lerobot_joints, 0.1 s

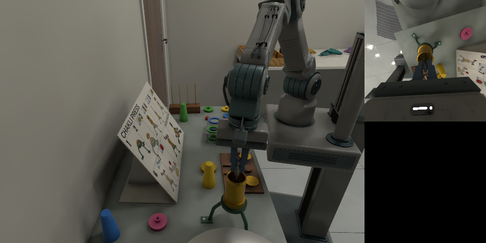R joints -50 33 24 86 -14 64 -15, 283 513 211, 1 0 -100, 100 4 1, 11. Torso joints 524. Base. Camera 291 984 607, 24 -83 -50, -97 -25 -4
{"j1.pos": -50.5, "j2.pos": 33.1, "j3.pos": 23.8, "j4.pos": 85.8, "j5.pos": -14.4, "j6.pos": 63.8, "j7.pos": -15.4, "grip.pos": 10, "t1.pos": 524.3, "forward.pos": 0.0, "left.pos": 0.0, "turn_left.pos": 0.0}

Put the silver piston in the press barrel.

{"j1.pos": -50.4, "j2.pos": 33.2, "j3.pos": 23.9, "j4.pos": 85.7, "j5.pos": -14.5, "j6.pos": 63.9, "j7.pos": -15.8, "grip.pos": 24, "t1.pos": 524.2, "forward.pos": 0.0, "left.pos": 0.0, "turn_left.pos": 0.0}
